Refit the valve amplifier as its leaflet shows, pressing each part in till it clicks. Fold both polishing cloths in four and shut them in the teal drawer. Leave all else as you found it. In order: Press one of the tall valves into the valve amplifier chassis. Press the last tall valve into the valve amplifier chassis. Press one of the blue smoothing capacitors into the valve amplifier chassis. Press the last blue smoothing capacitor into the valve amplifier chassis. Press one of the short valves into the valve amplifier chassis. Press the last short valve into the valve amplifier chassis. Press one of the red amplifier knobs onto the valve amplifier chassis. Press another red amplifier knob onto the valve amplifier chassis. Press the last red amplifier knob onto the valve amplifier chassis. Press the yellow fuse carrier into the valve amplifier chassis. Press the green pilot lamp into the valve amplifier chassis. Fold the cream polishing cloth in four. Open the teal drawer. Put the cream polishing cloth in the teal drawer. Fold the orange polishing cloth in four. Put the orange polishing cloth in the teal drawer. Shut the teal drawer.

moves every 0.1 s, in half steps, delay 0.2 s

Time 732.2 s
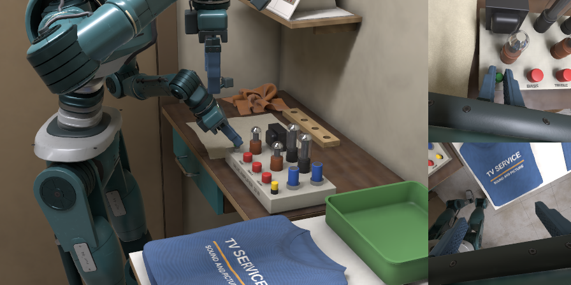C524 R498593521500600500506500400110e445570477 L515676638564577510515500401014e433650690

hold
L500502500
L500506500
L498508499499500502500
L498510499
L498512499499500502500
L498514499
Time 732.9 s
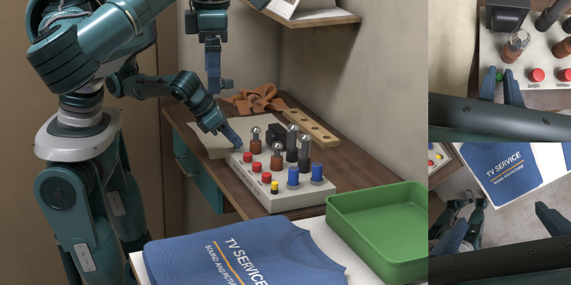C524 R498593521500600500506500400110e445570477 L515677638563577509515500401014e433650690

L498520499499500504500
L498524499500500506500
L498528499
hold
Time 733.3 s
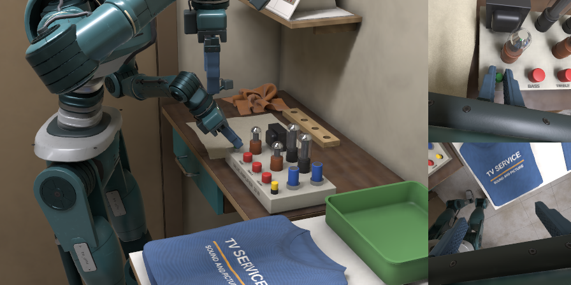C524 R498593521501600500506500400110e445570477 L515677638564576509515499401014e433650690

L498528499
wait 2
L499520497
L499512497499502504500
L499504497499502502500
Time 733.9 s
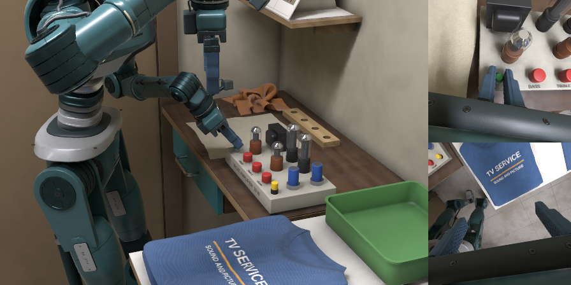C524 R498593521501600500506500400110e445570477 L515677639564576510516500401014e433650689

L499498497
L499496497
L499496497500500500500
hold
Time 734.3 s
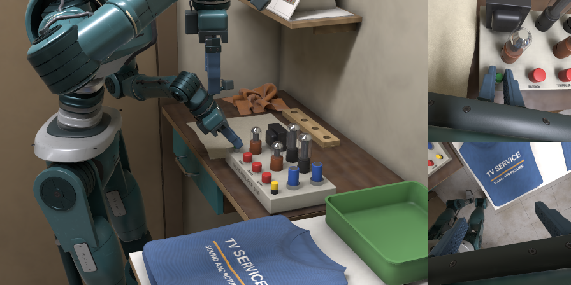C524 R498593521500600500506500400110e445570477 L515677639563577510515500401014e433651690

hold
L499498497500500500518
hold
L494488498e513498512
L490474499500500500509e516498515
